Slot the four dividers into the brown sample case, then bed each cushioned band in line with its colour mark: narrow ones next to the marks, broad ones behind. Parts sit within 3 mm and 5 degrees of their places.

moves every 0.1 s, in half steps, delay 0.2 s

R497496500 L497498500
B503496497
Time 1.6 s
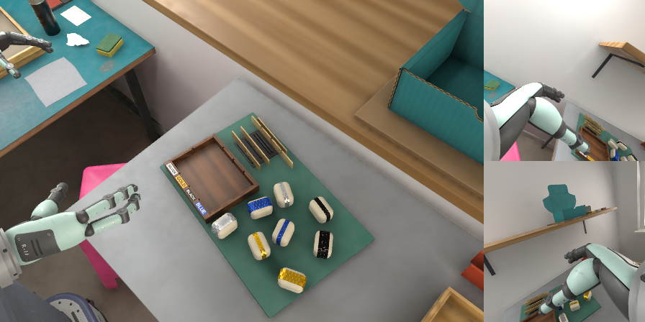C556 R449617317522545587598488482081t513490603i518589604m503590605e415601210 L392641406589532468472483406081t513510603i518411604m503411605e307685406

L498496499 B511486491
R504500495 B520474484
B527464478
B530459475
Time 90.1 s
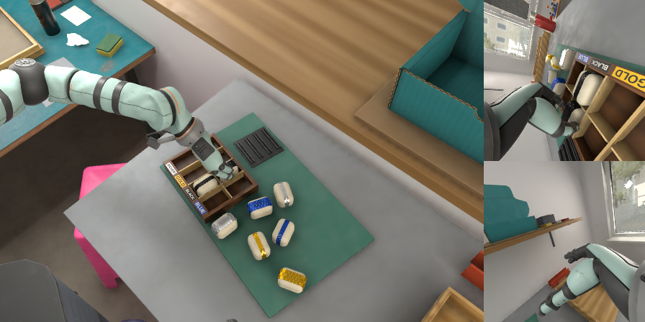C556 R503617271538545581592488463081t513490603i518589604m503590605e449601172 L480705381537590525444500583017t513482604i512441605m506463558e383657407

Lt499489498i502511498m500500499
Lt500483496i503516495m500500498
Lt501488497i502512497
L499500502t501497499i501504499m500500501
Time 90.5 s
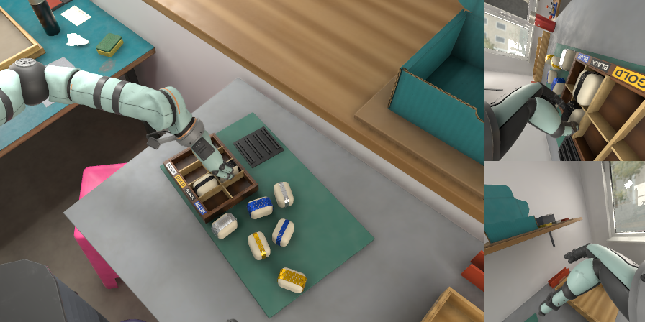C556 R503617271538545581592488463081t513490603i518589604m503590605e449601172 L480704381536590525444500583016t512481604i512442605m506463558e383657407

Lt501502500i500498500
Lt500503500
Lt500503500i499497500
Lt500503500i500497500
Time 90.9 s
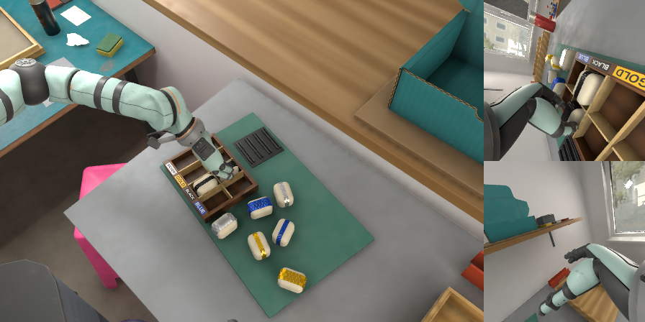C556 R503617271538545581592488463081t513490603i518589604m503590605e449601172 L481704381536590525444500583016t512481604i512442605m506464557e383657407

Lt500505500i500493500m500500501
Li501493500m500500502
Lt501502500m500500503
L498496499i501499500m500500503
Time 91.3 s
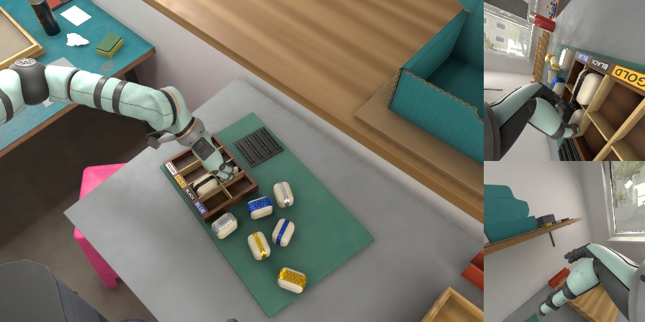C556 R503617271538545581592488463081t513490603i518589604m503590605e449601172 L480705381536590525444499583022t512485604i512438605m506463558e383657407

L498494499i500501500
L497486500
L498476499m500500501
L500466493500502500500
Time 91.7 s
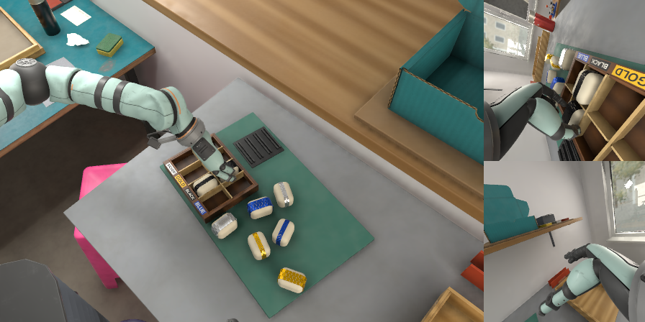C556 R503617271538545581592488463081t513490603i518589604m503590605e449601172 L481705381536590525444499583026t513487604i513433605m506464561e383656407

L505460486500506497500t500502500i500498500
L515466466499516494500
L524480448500524493500
L531490431502530491500
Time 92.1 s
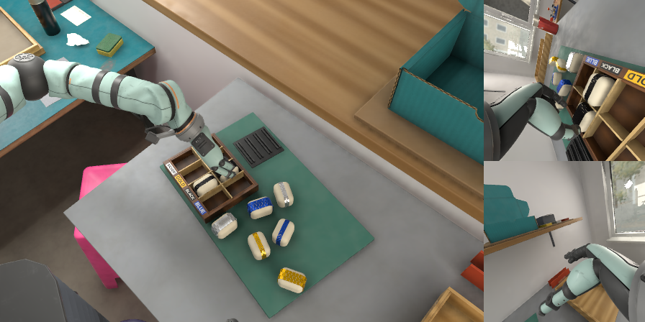C556 R503617271538545581592488463081t513490603i518589604m503590605e449601172 L481698380537589525446500584026t513487604i513434605m506464562e384654408

L537496420500534490500
L538498419501534488500
L536498417501536488500
L538498419500536487500
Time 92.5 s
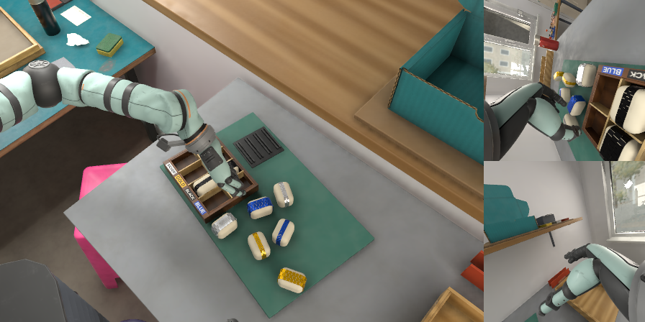C556 R503617271538545580592488463081t513490603i518589604m503590605e449601172 L489696365547587515465502594028t513489604i513432605m506464562e393656403

L538498419500536487500
L537498420501534488500
L537498420501534488500
L535500422500536490500
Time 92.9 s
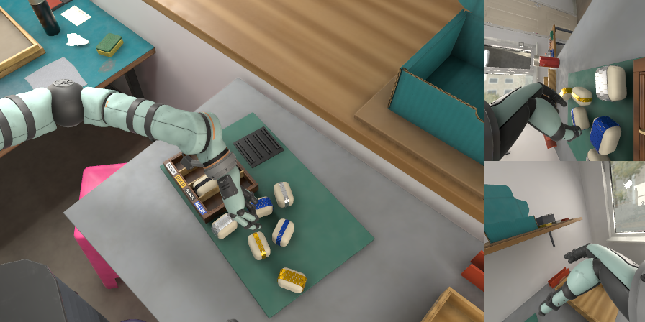C556 R503617271538545580592488463081t513490603i518589604m503590605e449601172 L498696346557582501493504600028t513489604i513432605m506464562e405661393

L536502425500534490500
L530508435501532488500
L522514449501530488500
L514512468500522493500
